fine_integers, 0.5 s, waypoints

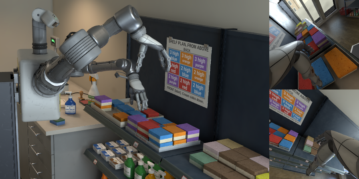R 465 -313 417, 0 0 -100, 100 0 0, 104, tips 9 -10 133, 25 112 135, 7 113 135, -11 113 131. L 585 235 90, 1 -1 -100, -18 98 -1, 104, tips 8 12 132, 25 -114 134, 7 -115 134, -11 -115 130. Base. Camera -84 -1800 733, 30 92 -25, 95 -30 3
46517,-31329,41688,-22198,-22204,10,10370,876,-997,13307,2490,11224,13492,653,11268,13535,-1139,11307,13135,58490,23511,8980,-2814,31244,-167,10370,848,1232,13196,2465,-11421,13422,671,-11451,13430,-1132,-11488,13048,0,0,0

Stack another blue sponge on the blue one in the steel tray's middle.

46521,-31261,41704,-22205,-22204,20,10370,877,-993,13308,2491,11221,13493,655,11266,13535,-1140,11305,13136,55916,37772,7092,-2682,31313,13,10370,821,1224,13155,2462,-11443,13431,669,-11465,13427,-1129,-11498,13044,6,3,1
